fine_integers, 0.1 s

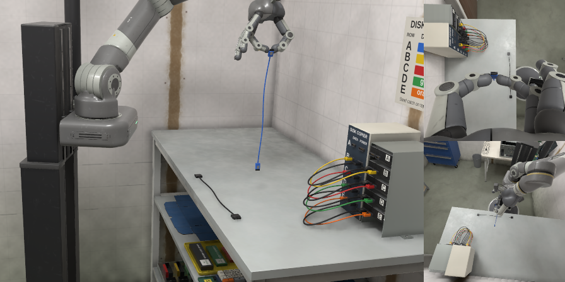R 592 -27 469, 11 -45 -89, -97 -24 0, 7, tips 0 -17 158, 30 94 176, 0 14 160, -30 95 176. Base. Camera 432 -1663 613, 0 97 -26, 100 2 5
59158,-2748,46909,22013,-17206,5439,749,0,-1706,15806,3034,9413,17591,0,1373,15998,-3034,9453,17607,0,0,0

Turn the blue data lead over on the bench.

59169,-2849,46895,22013,-17206,5437,0,0,-1371,15598,3034,9415,17587,0,834,15751,-3034,9436,17640,-4,0,-1
